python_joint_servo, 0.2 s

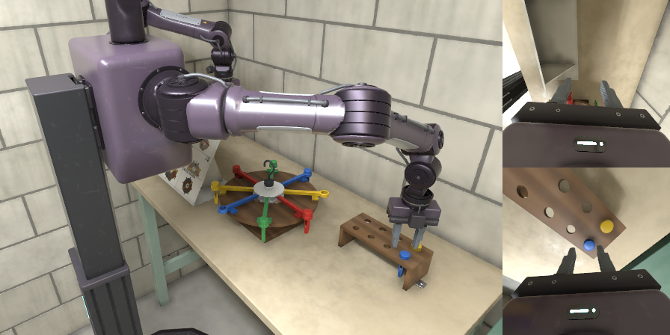R joints 94 48 -124 64 -63 16 61, 553 -420 125, -1 0 -100, 75 -66 -1, 40. L joints 131 56 -138 103 -72 18 -139, 473 338 270, 0 0 -100, 100 0 0, 56. Torso joints 843. Base. Camera -182 -817 743, 49 73 -47, 83 -56 -1
right.servo_j([1.646, 0.833, -2.158, 1.122, -1.104, 0.273, 1.062])
right.gripper.move(0.040)
left.servo_j([2.278, 0.974, -2.412, 1.802, -1.260, 0.310, -2.429])
left.gripper.move(0.056)
torso.move(0.843)
base.move(0.000, 0.000, 0.000)

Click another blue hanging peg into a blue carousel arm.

right.servo_j([1.585, 0.802, -2.158, 1.051, -1.056, 0.281, 1.046])
left.servo_j([2.277, 0.976, -2.412, 1.803, -1.258, 0.308, -2.428])
torso.move(0.844)
